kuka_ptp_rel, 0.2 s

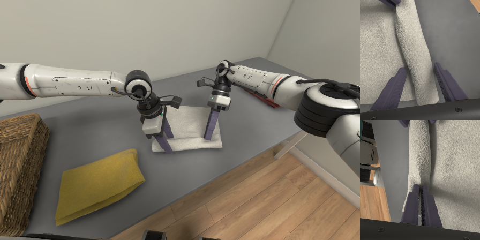R joints 88 6 -105 37 -52 104 -59, 478 -72 812, -56 17 -81, 83 6 -56, 6. L joints 98 36 -104 107 -82 65 -17, 433 77 810, 1 -25 -97, -100 -8 1, 60. Torso joints 264. Base. Head 6 46. Camera 150 8 1234, 69 7 -72, 10 -100 0

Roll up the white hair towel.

R: GRIP(6.7)
L: PTP_REL {A1 0.06, A2 0.13, A3 -0.22, A4 0.60, A5 -0.78, A6 -0.36, A7 0.60}
